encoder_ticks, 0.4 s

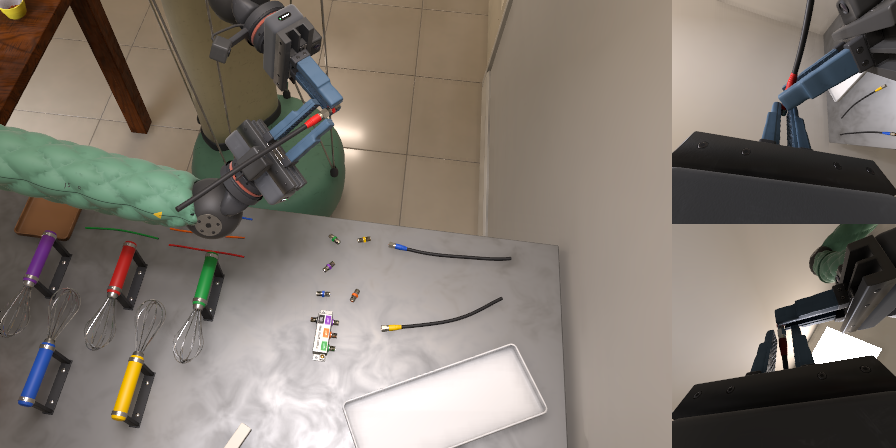R joints 52 71 -78 112 42 61 57, 670 -295 1211, 24 76 60, -94 3 34, 22. L joints 109 -7 -117 113 -150 100 -142, 665 -267 1217, 98 -3 -21, -21 1 -98, 10. Torso joints 829. Camera 1066 -600 1814, -37 32 -87, 65 76 0
2637,2857,1165,3323,2530,2744,2698,22,3292,1972,717,3336,341,3189,432,10,829

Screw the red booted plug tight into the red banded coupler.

2672,2742,1231,3147,2204,3044,2395,22,3292,1972,717,3338,341,3192,434,0,831
